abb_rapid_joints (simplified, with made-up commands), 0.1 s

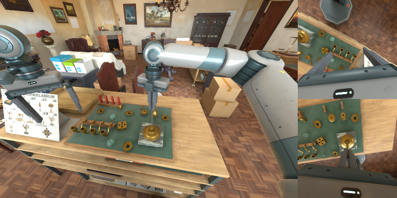R joints 104 17 -85 104 105 -95 -68, 521 3 1104, 0 0 -100, -41 -91 0, 7. L joints 119 71 -90 125 -66 106 -93, 419 384 1148, 0 0 -100, -50 87 0, 128. Torso joints 705. Base. Camera 142 6 1444, 80 3 -60, 4 -100 0
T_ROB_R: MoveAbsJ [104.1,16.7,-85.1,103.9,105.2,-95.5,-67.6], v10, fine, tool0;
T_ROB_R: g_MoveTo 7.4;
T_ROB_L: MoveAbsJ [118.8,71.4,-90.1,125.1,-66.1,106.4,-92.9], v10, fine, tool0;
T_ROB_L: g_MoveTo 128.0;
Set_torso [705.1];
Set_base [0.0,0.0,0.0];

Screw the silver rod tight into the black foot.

T_ROB_R: MoveAbsJ [104.1,16.6,-85.1,103.8,105.3,-95.5,-66.8], v10, fine, tool0;
T_ROB_R: g_MoveTo 0.0;
Set_base [0.0,0.2,0.0];
